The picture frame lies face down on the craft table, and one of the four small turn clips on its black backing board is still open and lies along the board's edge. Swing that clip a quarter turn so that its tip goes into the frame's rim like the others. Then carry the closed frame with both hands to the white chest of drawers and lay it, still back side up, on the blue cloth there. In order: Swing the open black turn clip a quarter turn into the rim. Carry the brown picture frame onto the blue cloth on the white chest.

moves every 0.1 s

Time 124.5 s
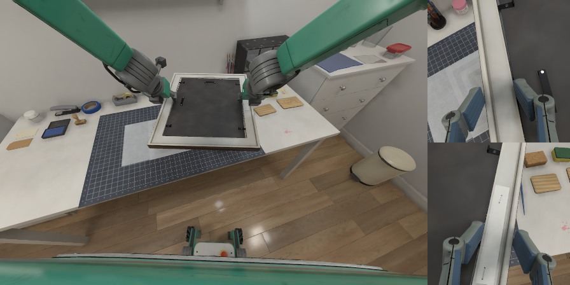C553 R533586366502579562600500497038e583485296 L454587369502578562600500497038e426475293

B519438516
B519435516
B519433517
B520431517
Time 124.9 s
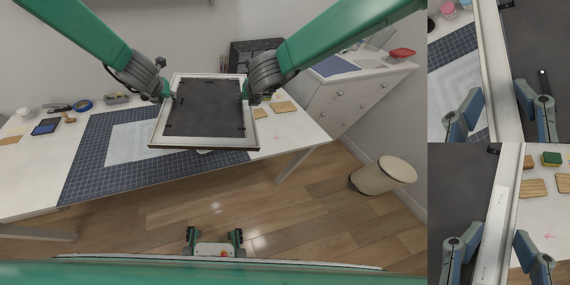C553 R532586366502579562600500497038e579485294 L454587369502579562600500497038e422475292

B521430518
B522429518
B522428519
B522427519
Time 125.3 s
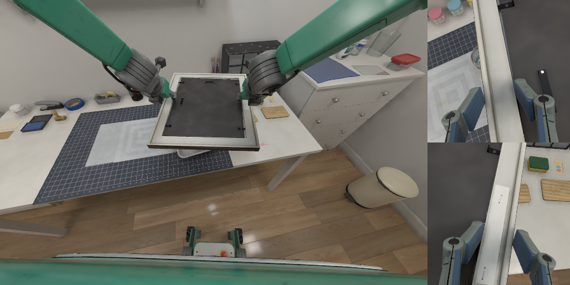C553 R532587366502579562600500497038e579485294 L454587369502579562600500497038e421475292

B521427518
B521427518
B522427519
B522428519
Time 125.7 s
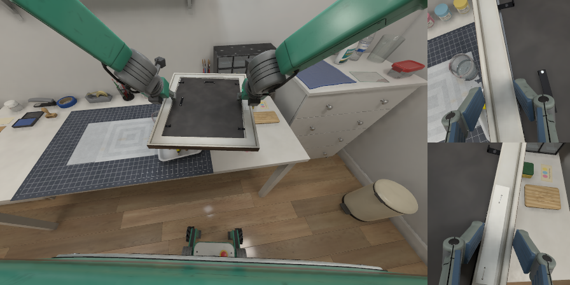C553 R532586366502579562600500497038e578485294 L453586369502578562600500497038e420475293

B521429518
B520431517
B520432517
B520434517
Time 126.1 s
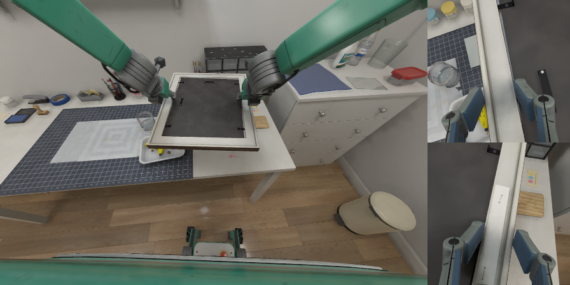C553 R532586366502579562600500497038e578485295 L453586369502578562600500497038e420475292

B519436516
B518438516
B518440515
B517444514
